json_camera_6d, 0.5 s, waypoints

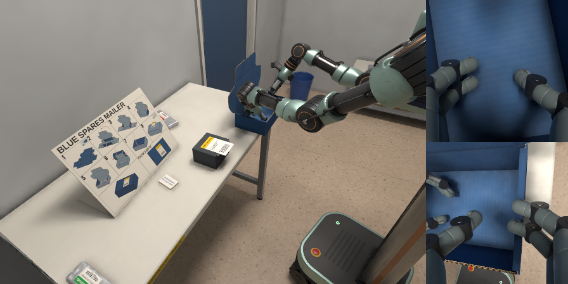R 290 -247 1277, -44 67 59, 43 -43 80, 29, tips 0 -25 146, 12 24 146, -12 19 144. L 215 -116 1248, 32 37 87, 72 50 -48, 39, tips 0 28 145, 12 -28 147, -12 -28 146. Base. Camera 750, -6 -76 -64
{"right": {"position": [0.290, -0.247, 1.277], "rotation": [-0.790, -0.605, 0.098, 0.426, -0.427, 0.798], "gripper": 0.029, "thumb": [0.000, -0.025, 0.146], "index": [0.012, 0.024, 0.146], "middle": [-0.012, 0.019, 0.144]}, "left": {"position": [0.215, -0.116, 1.248], "rotation": [0.615, -0.781, 0.107, 0.720, 0.502, -0.479], "gripper": 0.039, "thumb": [0.000, 0.028, 0.145], "index": [0.012, -0.028, 0.147], "middle": [-0.012, -0.028, 0.146]}, "base": [0.000, 0.000, 0.000]}

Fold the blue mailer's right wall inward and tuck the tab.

{"right": {"position": [0.292, -0.239, 1.284], "rotation": [-0.790, -0.605, 0.103, 0.428, -0.422, 0.799], "gripper": 0.035, "thumb": [0.000, -0.025, 0.146], "index": [0.012, 0.024, 0.146], "middle": [-0.012, 0.031, 0.149]}, "left": {"position": [0.216, -0.110, 1.250], "rotation": [0.617, -0.779, 0.112, 0.721, 0.503, -0.477], "gripper": 0.045, "thumb": [0.000, 0.034, 0.147], "index": [0.012, -0.028, 0.147], "middle": [-0.012, -0.029, 0.147]}, "base": [0.000, 0.000, 0.000]}
